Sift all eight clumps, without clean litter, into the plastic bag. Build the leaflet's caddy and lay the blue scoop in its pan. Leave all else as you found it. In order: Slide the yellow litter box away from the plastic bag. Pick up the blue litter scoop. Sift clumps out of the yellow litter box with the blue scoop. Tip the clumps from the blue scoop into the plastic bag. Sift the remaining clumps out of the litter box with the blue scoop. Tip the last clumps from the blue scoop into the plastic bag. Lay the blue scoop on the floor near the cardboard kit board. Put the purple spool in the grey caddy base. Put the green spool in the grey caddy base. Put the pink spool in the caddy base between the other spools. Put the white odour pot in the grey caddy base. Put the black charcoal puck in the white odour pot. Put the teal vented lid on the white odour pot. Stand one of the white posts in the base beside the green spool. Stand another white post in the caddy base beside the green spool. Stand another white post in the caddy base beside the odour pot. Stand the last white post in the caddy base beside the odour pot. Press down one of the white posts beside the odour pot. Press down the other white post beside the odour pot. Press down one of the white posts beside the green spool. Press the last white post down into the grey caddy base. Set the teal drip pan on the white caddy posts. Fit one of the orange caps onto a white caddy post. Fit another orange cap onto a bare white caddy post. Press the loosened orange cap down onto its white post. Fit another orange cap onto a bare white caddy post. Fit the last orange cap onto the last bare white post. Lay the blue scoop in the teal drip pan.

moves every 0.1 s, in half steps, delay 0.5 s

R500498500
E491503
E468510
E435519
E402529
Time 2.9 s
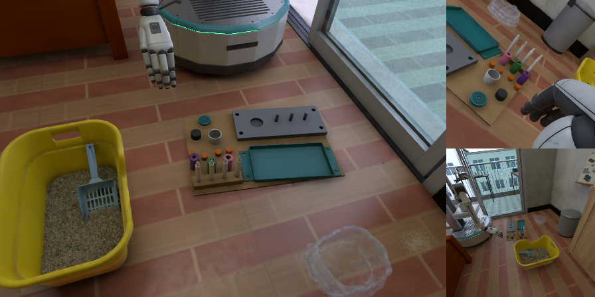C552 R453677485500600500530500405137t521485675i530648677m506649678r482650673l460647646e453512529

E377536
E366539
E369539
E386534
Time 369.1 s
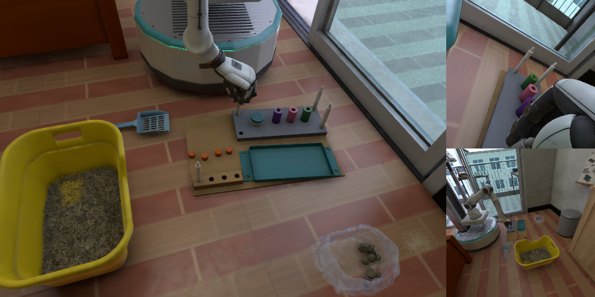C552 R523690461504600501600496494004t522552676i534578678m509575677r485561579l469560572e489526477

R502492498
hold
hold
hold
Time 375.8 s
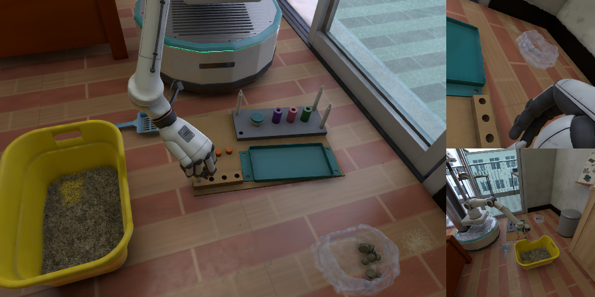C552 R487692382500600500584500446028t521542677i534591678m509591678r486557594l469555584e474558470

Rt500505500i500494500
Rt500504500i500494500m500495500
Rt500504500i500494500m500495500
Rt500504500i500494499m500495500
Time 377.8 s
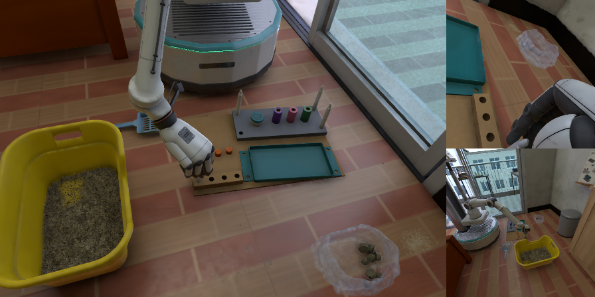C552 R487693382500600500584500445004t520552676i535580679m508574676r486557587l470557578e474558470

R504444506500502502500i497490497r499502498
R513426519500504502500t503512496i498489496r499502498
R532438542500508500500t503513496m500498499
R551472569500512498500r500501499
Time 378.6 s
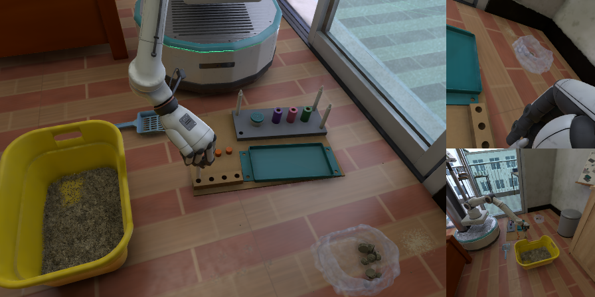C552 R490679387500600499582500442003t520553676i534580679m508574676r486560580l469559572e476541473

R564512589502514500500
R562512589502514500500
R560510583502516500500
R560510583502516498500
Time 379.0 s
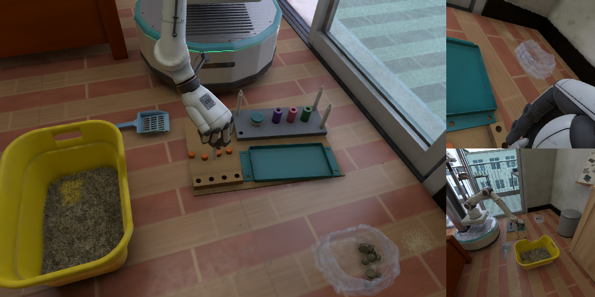C552 R504681406500600499574499433003t520553676i535580679m508574676r486561579l469559572e483528477

R551508573500512500500
R535508554500508500500
R523504531500506500500
R509500512
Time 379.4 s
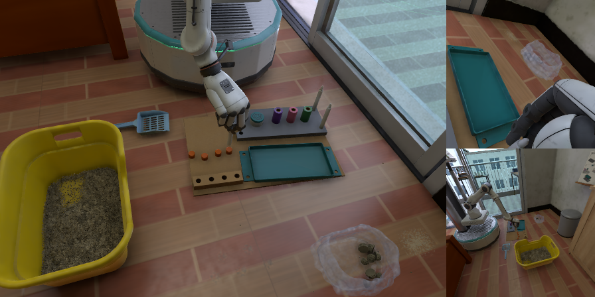C552 R516683422499600500567500426003t520553676i535580679m508574676r486561579l469559572e490523480

hold
hold
hold
Rt504512497i497489496
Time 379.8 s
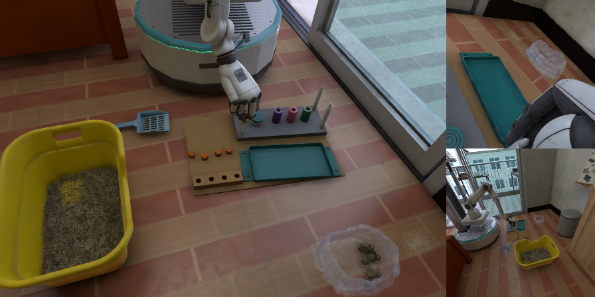C552 R526685436499600500561500420003t520553676i535580679m508574676r486561579l469559572e500520481

R498500500500500498500
R496504502498500494500
R494506504498500492500
R492506506498500492500
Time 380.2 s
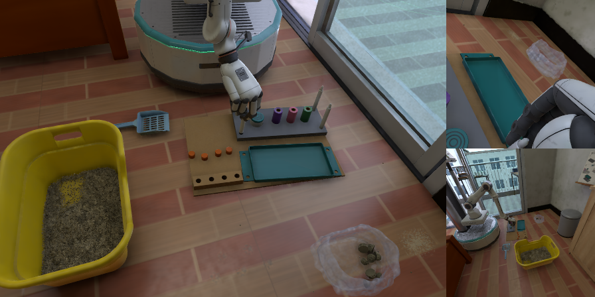C552 R526685437499600500560500420003t520553676i535580679m508574676r486561579l469559572e501520482

R494504504498500492500
hold
hold
hold
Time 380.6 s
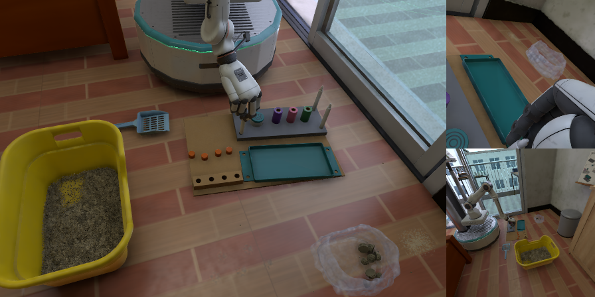C552 R526686437503600499560498420003t520553677i534580679m508574676r486561579l469559572e499521480

R498500500
R496500502
R496502502t505512496i497488495m500499500
R498506500
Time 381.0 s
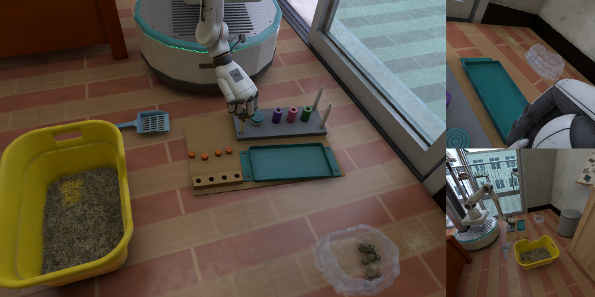C552 R525687438506600499560495420003t520553677i534580679m508574676r486561579l469559572e497523479

R498508500
R500506502
R500506502
hold
Rt504512497i498489497
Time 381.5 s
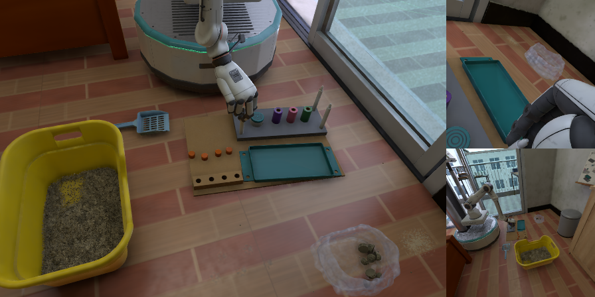C552 R525687438506600499560495420003t520553677i534580679m508574676r486561579l469559572e496523479

hold
Ri497487496
R502504500
R506506500
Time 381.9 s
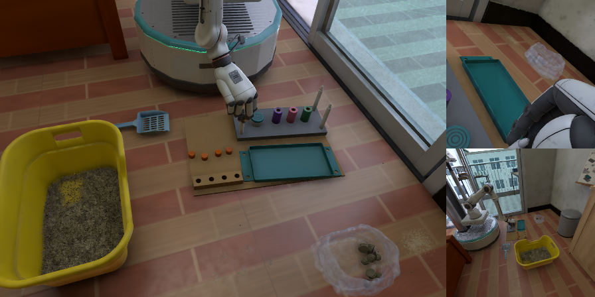C552 R525688438506600499560495420003t521553676i534580678m508574676r486561579l469559572e496524478

R506508504
R504510508
R500510510
R496508508
R494508504
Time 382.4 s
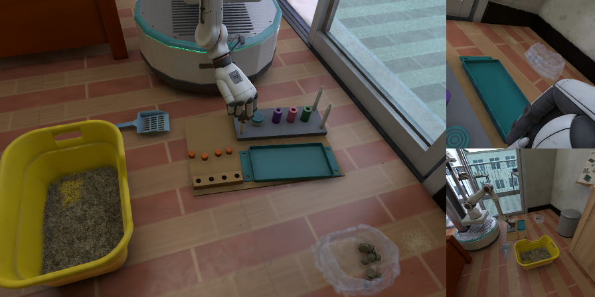C552 R525688437506600499560495420003t521553676i534580679m508574677r486561579l469559572e496524478

R496510500
R500510498
R502510500
hold
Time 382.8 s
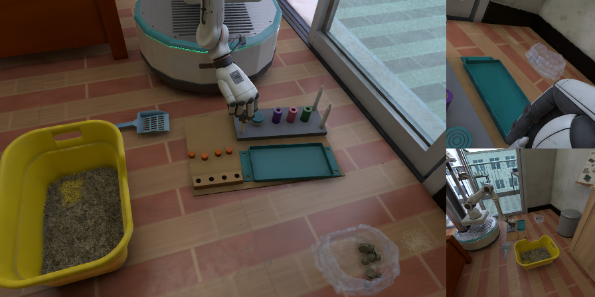C552 R525689438506600498560495420003t521553676i534580679m508574677r486561579l469559572e497525478

R500508506500502502500
hold
R500508506
hold
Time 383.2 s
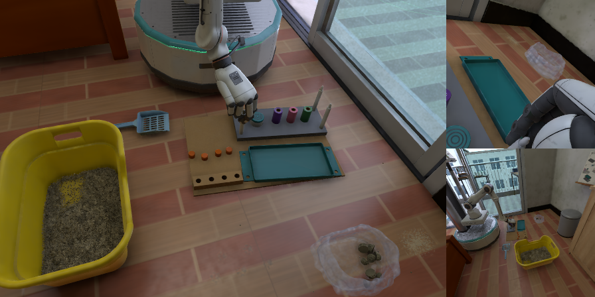C552 R525689437507600498560495420003t521553676i534580679m508574676r486561579l469559572e497525478

hold
R500506504t502506499i498494498m501500500
R500502504t501500500i500499500m500499500
Rt500499500i500501500m500501500
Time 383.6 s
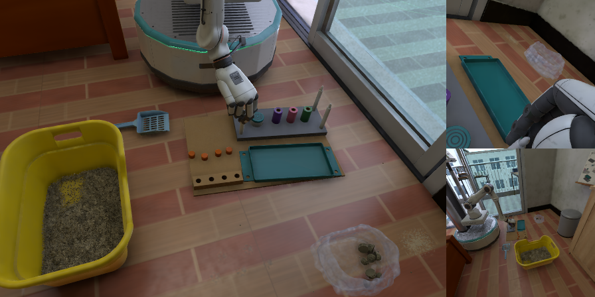C552 R525689437506600498559495420003t521553676i534580679m508574676r486561579l469559572e497525478

R500500504t500498500i500502500m499502500
R500484502t500498500i500502500m500503500
R500464502t500497499i500502499m500504500
R500444500t501492500i499508499m500513501r500500504l501498505
R500436500m500513501r500498505l500498505
R500444500r500497510l501497508
R500460500l501498506
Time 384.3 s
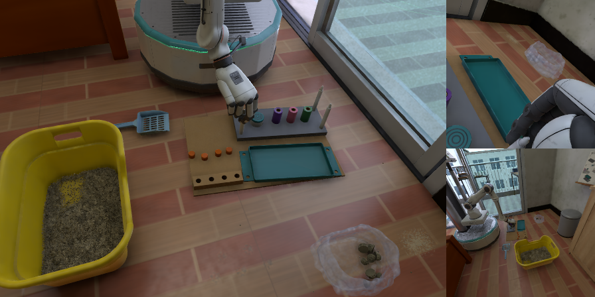C552 R525688438506600499559495420008t520551677i535583679m508576677r486561579l469559572e497524479

R500480500m501501500r500500505l500500504
Ri500499500r500500503l500500502
Rr500500503l500500503
hold
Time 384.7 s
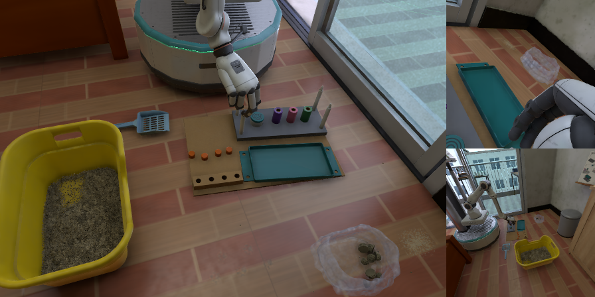C552 R525676438506600498559495420025t521543677i534590678m508589677r486559585l469557577e497513486

R500498500i500501500r500500502
Rt521508500i502519502m500508503r500499502
Rt555532488i504556497m500542508r500497521l501499505
Rt569558467i504584481m499585497r495532566l496510541
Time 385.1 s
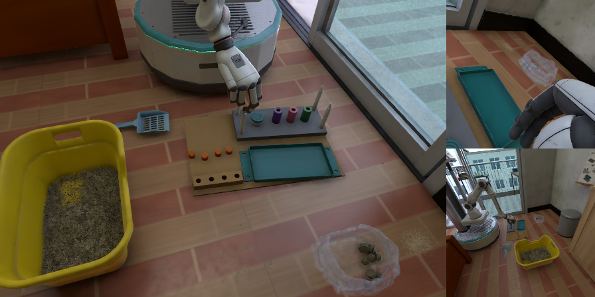C552 R525674438506600498559495420026t521543677i534590678m509590678r486558592l469556582e497511488

Rt550576445i502589460m497600477r489605569l482560563
Rt505577438i500552470m497581463r490645523l470607536
Rt487550459i499523481r494614480l477606495
Rt489521482i500507493m499511491r500538481l491554481
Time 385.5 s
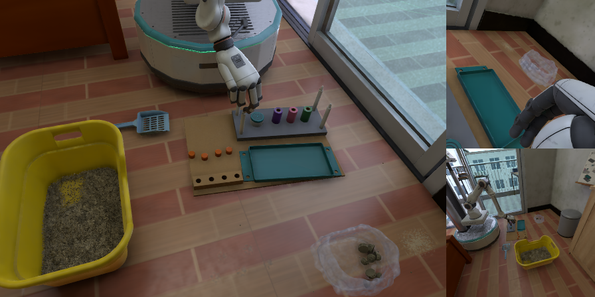C552 R525674438506600498559495420035t545551676i536612680m509603682r486556598l469555585e497511488

Rt498500501i499477515m500487511r501503497l499515489
Rt501483517i495404521m500429531r502459523l501492507
Rt490468529i492365476m501365500r507390510l510443521
Rt472457531i493394431m501365434r510363454l523393492
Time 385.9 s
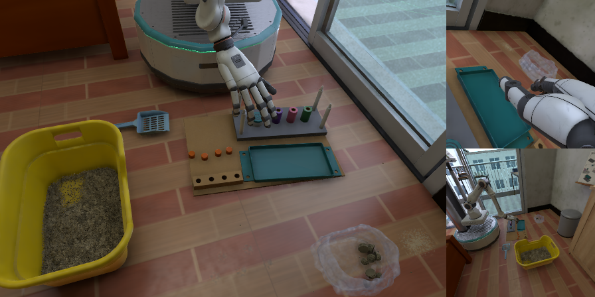C552 R525674438506600498559495420046t593634615i538696646m507706656r475678661l445635646e497511488

Rt469467520m501420412r508404417l524400447
Rt475480509r504467430l526449434
Rt490495502i500500491l510492461
Rt497495502i500501494m500501495r500500495l499500485
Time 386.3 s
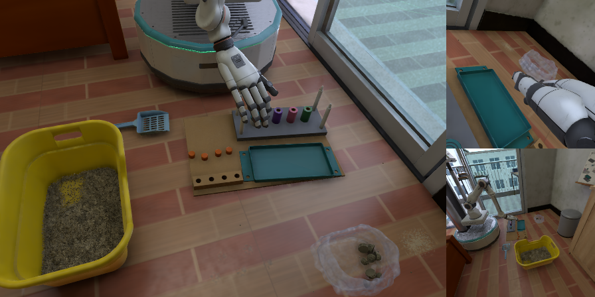C552 R525674438506600499559496420000t584635618i534634669m507667677r477673663l443662632e497511488

R500498502t499496501r500500497l499501494
R503498512498500506500r500500497l500502496
R509502526495500514500r499502496l500501498
R514516537491500520500
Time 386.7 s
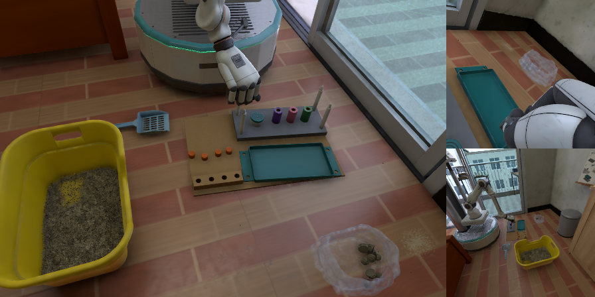C552 R525674438506600498559495420000t551597644i529558595m508556594r487552590l469552587e497511488

R514536543491500524500
R507564528495500516500
R502582510498498506500
R500574504
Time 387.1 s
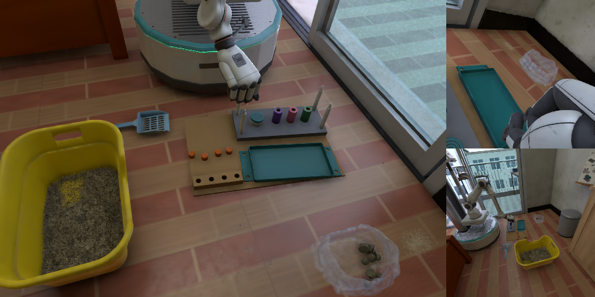C552 R526674440501600497559497420000t550592645i529559590m508557591r486552585l469554578e499510489

R500554502
R500538502
R500532502
R498534508
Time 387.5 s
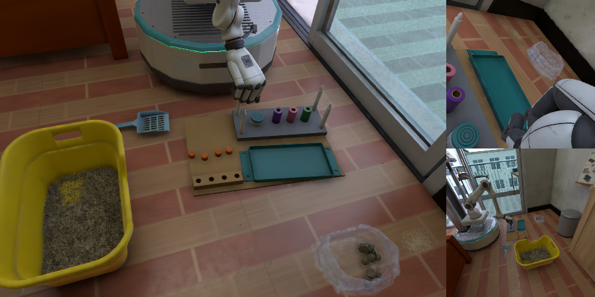C552 R527687446490599493560500420000t550592645i529559590m508557591r486554583l469554578e508519483

R498534506
R496528508r500499501
R496528510
hold
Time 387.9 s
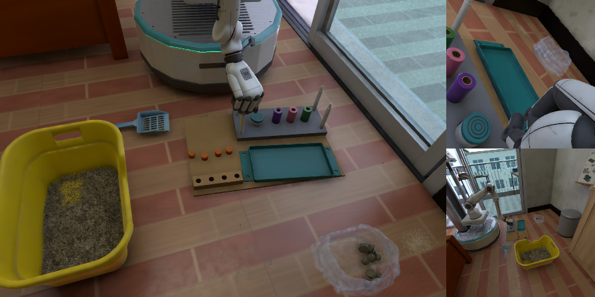C552 R527694446490599492560499420000t550592645i529559590m508557591r486554583l469554578e509527479

hold
R495532512m500500502
R495534512
Rm501500503r499500502
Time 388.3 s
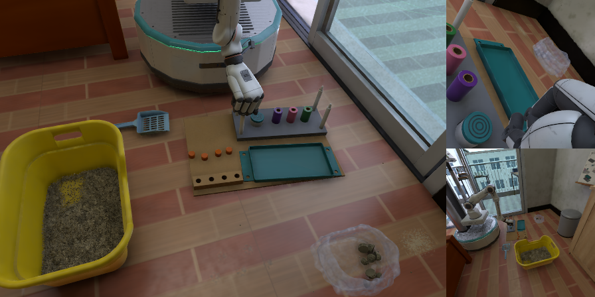C552 R528696445490599489561497421000t550592645i529559590m507557589r486554582l469554578e510530477

R495534514
Rm501500504
hold
R493532512r498500502
R493520512
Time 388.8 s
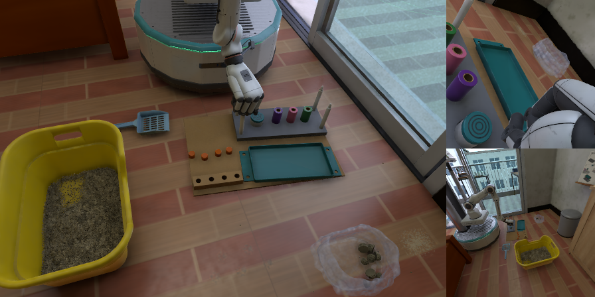C552 R528696445490599488561496421000t550592645i529559590m507557589r487553582l469554578e510530477

R496506510m500500504
R496486506r499500501
R498464502
R500436502504498498500m500500499
R498422504502492500500m500500498r501500499
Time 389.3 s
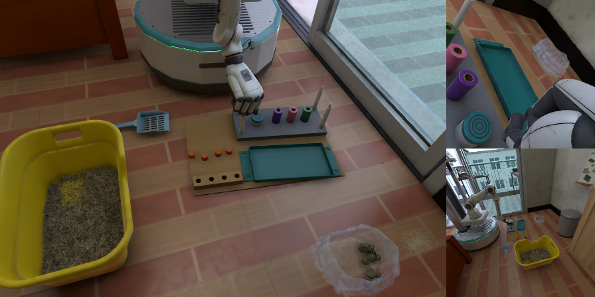C552 R528696445490599488561497421000t550592645i529559590m508557590r486553583l469554578e510530477

R494446510502478500500m500500497
R489482518502468500500
R487498519502464498500
R489500519502462498500
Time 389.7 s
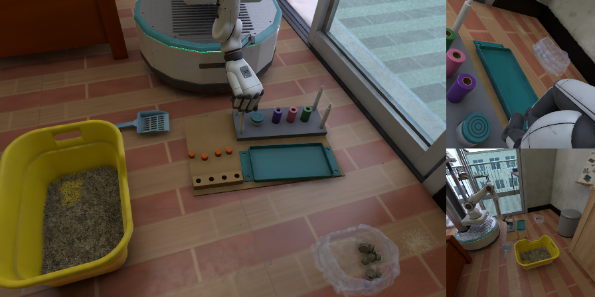C552 R527691446490599492560499420000t550592645i529559590m508557594r485553584l468554578e509525479

R489500519502462498500
R487500517500462498500
R487500519500462498500
R489500519502462498500
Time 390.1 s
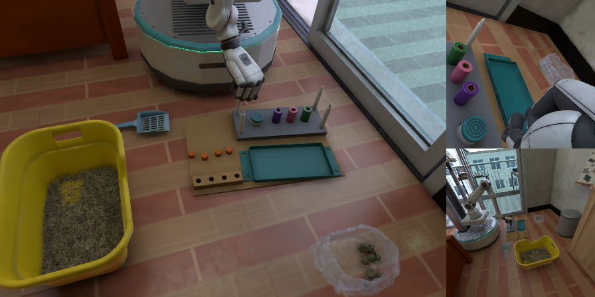C552 R526682449491599491573500432000t550592645i529559590m508557591r486553584l468554578e503515485

R489500519502462498500
R487500519502462500500
R487500519502462500500
R487498517502462498500
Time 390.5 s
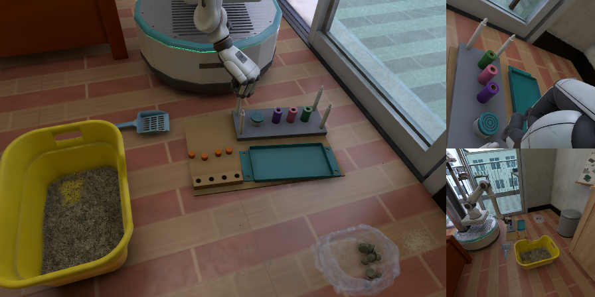C552 R523682453494599488590500456000t550592645i529559590m508557591r486553584l469554578e496515485

R489500517502462498500
R487500517502462500500
R489500519502462500500
R489500518500462500500
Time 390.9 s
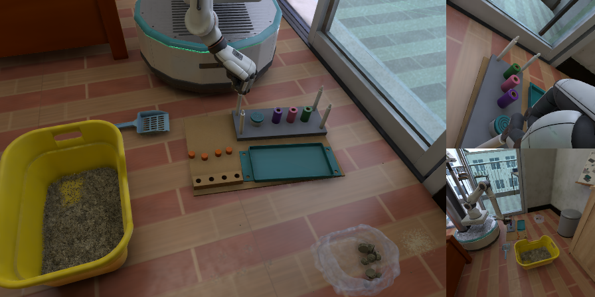C552 R521682457497599487599500483000t550592645i529559590m508557591r486553584l469554578e490516484

R489500518500464500500
R489498516502468500500
R491498512502474500500
R496500508502482502500
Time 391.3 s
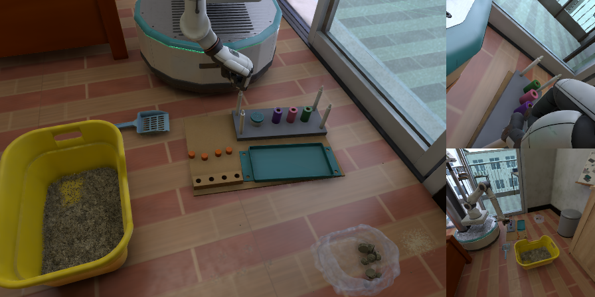C552 R518682461502599488599500516000t550592645i529559590m508557591r486553584l469554578e487517483

hold
R500500502
R500498502500500500500
hold
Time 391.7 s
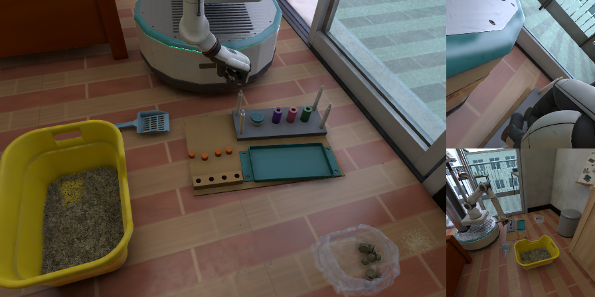C552 R516682464505599488593500537000t550592645i529559590m508557591r486553584l469554578e487518483

R500502500
R500514500
R500528500
R500540502
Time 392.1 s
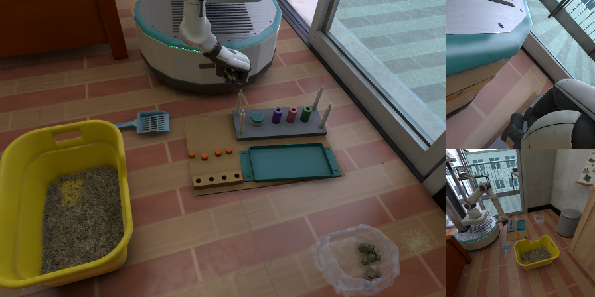C552 R515682465505599489591500542000t550592645i529559590m508557591r486553584l469554578e487519482

R500546502
R500540500
R500530502
R500524502
